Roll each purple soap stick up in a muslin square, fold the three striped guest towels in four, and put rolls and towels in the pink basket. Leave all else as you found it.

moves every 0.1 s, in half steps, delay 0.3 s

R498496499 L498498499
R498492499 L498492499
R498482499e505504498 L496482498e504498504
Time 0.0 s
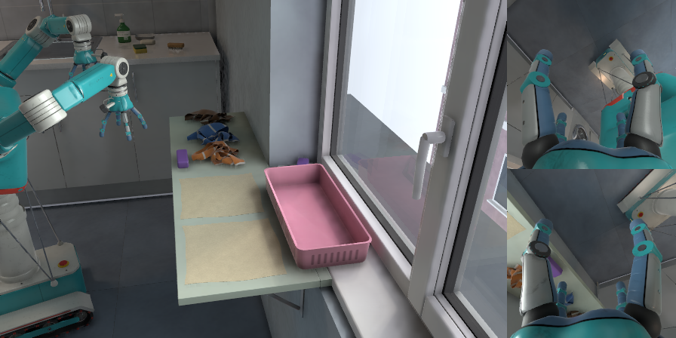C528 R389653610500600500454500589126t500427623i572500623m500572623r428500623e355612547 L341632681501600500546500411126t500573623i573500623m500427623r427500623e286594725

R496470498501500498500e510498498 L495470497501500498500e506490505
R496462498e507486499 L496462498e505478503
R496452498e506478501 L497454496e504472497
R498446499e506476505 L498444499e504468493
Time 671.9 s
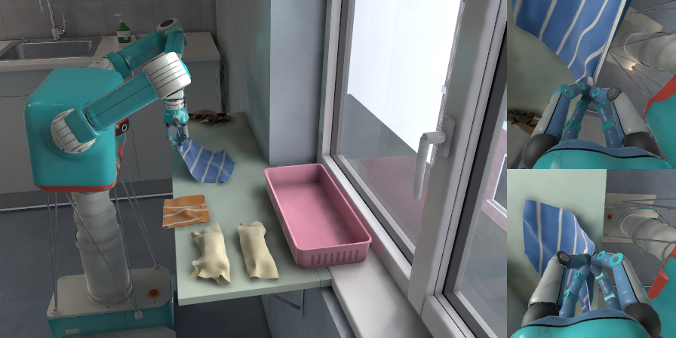C528 R436660600500600500418500558000t500491620i507500619m500504618r494500619e445584532 L429658645500600500473500404000t500503621i509500622m500495623r494500624e418595716

R491474500 L492460498
R489474499 L492460498
R491472500e488482496 L490460497
R492472498 L490460497
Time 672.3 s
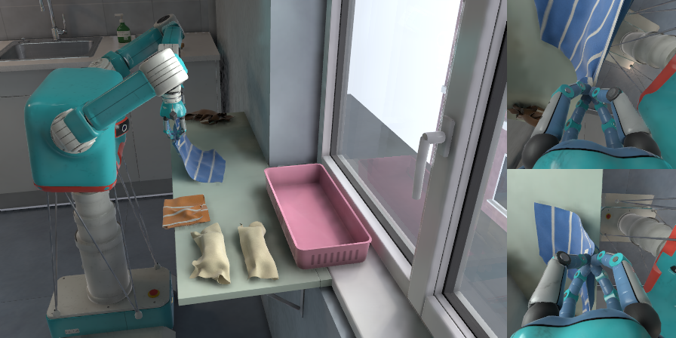C528 R434654600500600500418500558000t500491620i507500619m500504618r494500619e443581531 L427649645500600500473500404000t500503621i509500622m500495623r494500624e415590716

R492474498 L490460497
R489474499 L493460496
R489472499 L492460498
R487470498 L487462498
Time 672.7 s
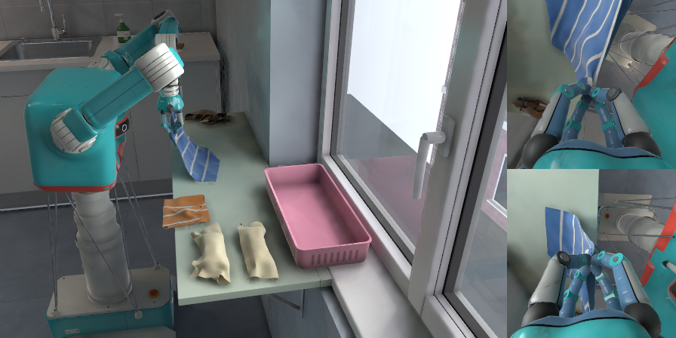C528 R432649600500600500418500558000t500491620i507500619m500504618r494500619e441577530 L425640644500600500473500404000t500503621i509500622m500495623r494500624e413586715

R486470497 L484464496e487478496
R481468497 L482464496
R479466496 L481464497
R479466496 L480464499502498501500
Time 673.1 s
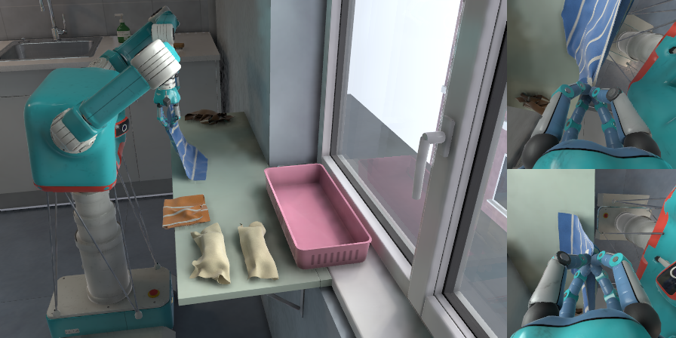C528 R430643599500600500418500558000t500491620i507500619m500504618r494500619e439575529 L423632644500600500473500404000t500503621i509500622m500495623r494500624e411582715

R479466496 L479464496
R479466496e483480494 L478466496500500500500
R479466496 L479466496
R479464496 L479464496
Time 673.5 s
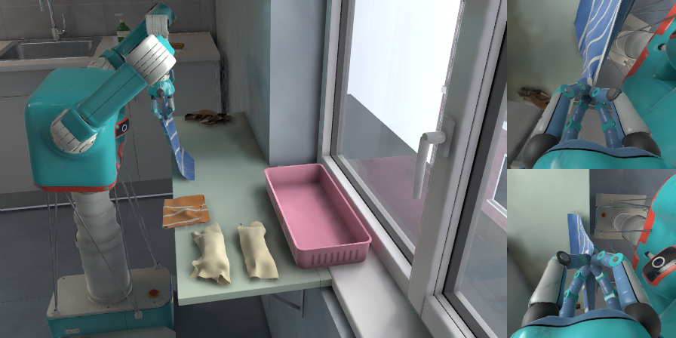C528 R426635599500600500418500558000t500491620i507500619m500504618r494500619e436572528 L419625643500600500474500403000t500503621i509500622m500495623r494500624e409578714

R480468495 L479466496
R480480495 L481480497
R483492498 L483494498
R487504498 L487504498
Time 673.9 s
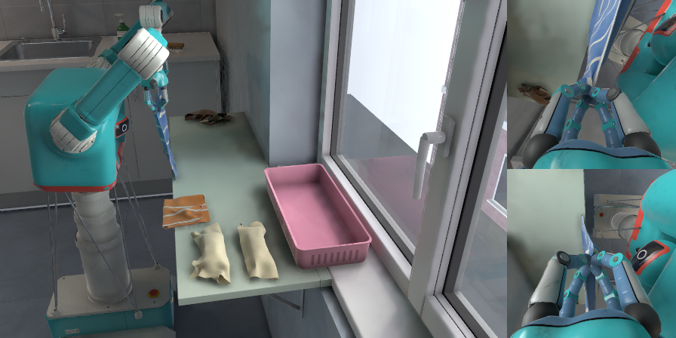C528 R421628598500600500418500558000t500491620i507500619m500504618r494500619e432568527 L415618642500600500474500403000t500503621i509500622m500495623r494500624e406575713

R492512498 L492510498
hold
R498500499 L497500501
R498498499
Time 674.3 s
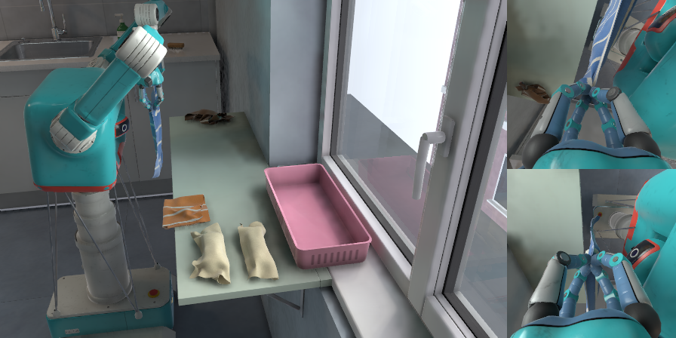C528 R419629598500600500418500558000t500491620i507500619m500504618r494500619e432568527 L412618642500600500474500403000t500503621i509500622m500495623r494500624e406575713

hold
hold
hold
hold
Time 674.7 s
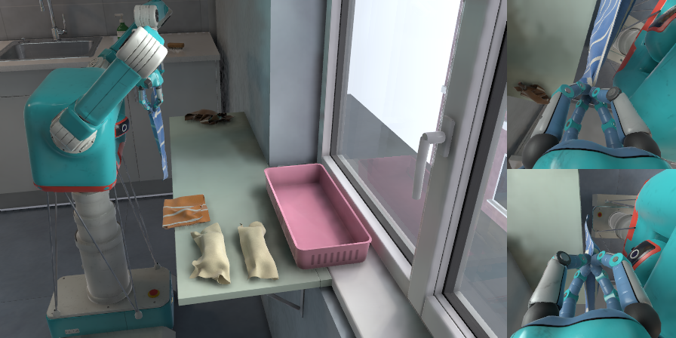C528 R419629598500600500418500558000t500491620i507500619m500504618r494500619e432568527 L412619642500600500474500403000t500503621i509500622m500495623r494500624e406575713

hold
hold
hold
hold
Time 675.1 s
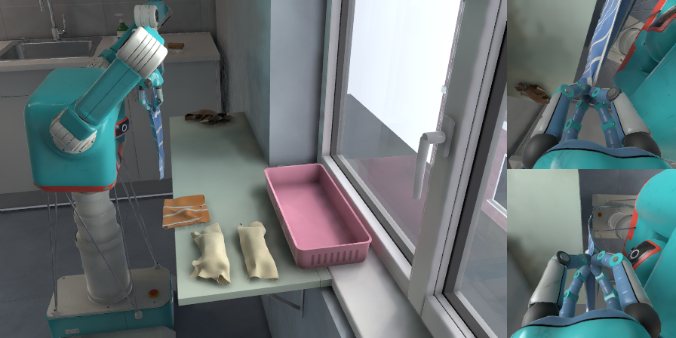C528 R419629598500600500418500558000t500491620i507500619m500504618r494500619e432568527 L412619642500600500474500403000t500503621i509500622m500495623r494500624e406575713

hold
R498508499 L500508500
R500520500 L500520500
R503530499e507506504 L502530501e505506503
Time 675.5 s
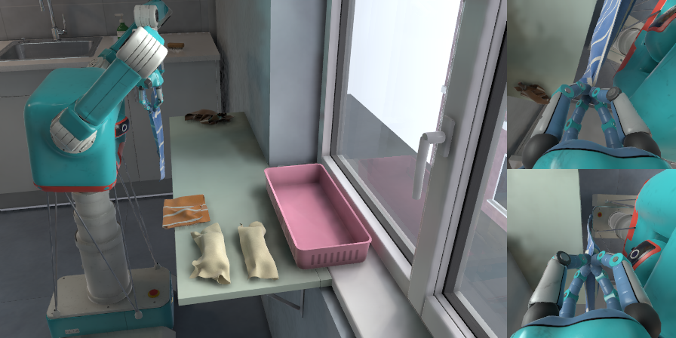C528 R419629598500600500418500558000t500491620i507500619m500504618r494500619e432568527 L412619642500600500474500403000t500503621i509500622m500495623r494500624e406575713

R503536499e506506505 L502536501
R504538500 L502538501
R506536501 L505536503
R514530503 L514530503
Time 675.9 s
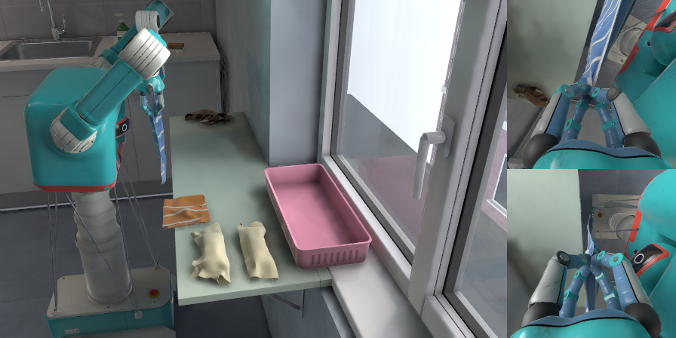C528 R419636598500600500418500558000t500491620i507500619m500504618r494500619e434569528 L413625642500600500474500404000t500503621i509500622m500495623r494500624e407577714

R521526504 L521524504
R527520504 L529518505
R533514505 L535514506
R538510505 L537512507
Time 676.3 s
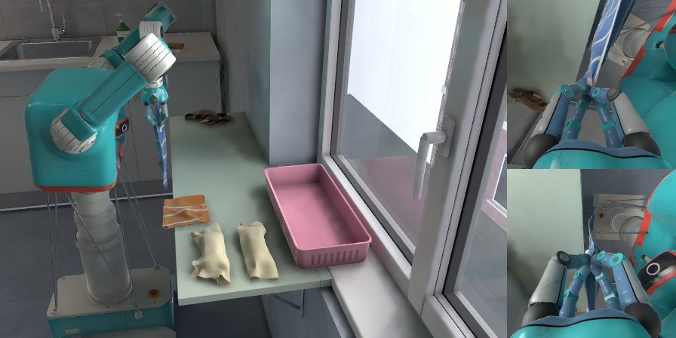C528 R422644598500600500418500558000t500491620i507500619m500504618r494500619e437573529 L416633642500600500474500404000t500503621i509500622m500495623r494500624e410580714

R539512506e511512501 L537512507
R539512506 L537512507
R537510507 L537512507
R537512507 L538510505e506510501
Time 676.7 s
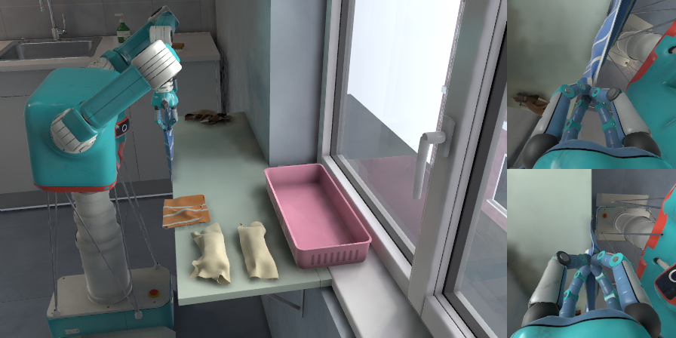C528 R431647600500600500418500558000t500491620i507500619m500504618r494500619e440577530 L424636644500600500474500403000t500503621i509500622m500495623r494500624e412584715

R538512505 L538510505e507510499
R538510505 L537510507e510514498
R538510505 L537512507e509514500
R537514507 L537514507e510514498
